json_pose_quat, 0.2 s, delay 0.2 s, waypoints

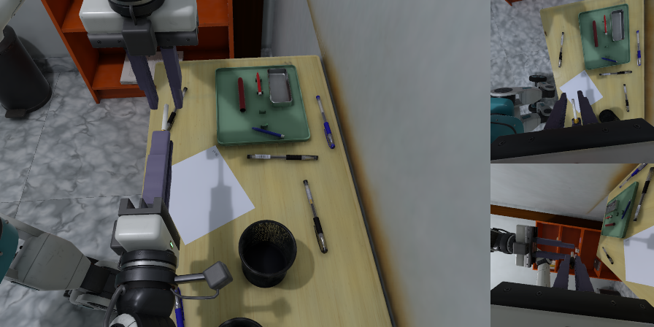R 366 256 194, -26 97 0, 0 0 -100, 12. L 344 335 201, 0 1 -100, 96 27 0, 27. Base. Camera 546 2 600, -12 52 -85, 97 22 0
{"right": {"position": [0.366, 0.256, 0.194], "rotation": [0.701, -0.701, -0.093, 0.093], "gripper": 0.012}, "left": {"position": [0.344, 0.335, 0.201], "rotation": [0.004, -0.606, -0.795, -0.003], "gripper": 0.027}, "base": [0.000, 0.000, 0.000]}

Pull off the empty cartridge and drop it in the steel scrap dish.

{"right": {"rotation": [0.700, -0.702, -0.093, 0.093], "gripper": 0.008}, "left": {"position": [0.350, 0.312, 0.201], "rotation": [0.002, -0.597, -0.802, -0.004]}}
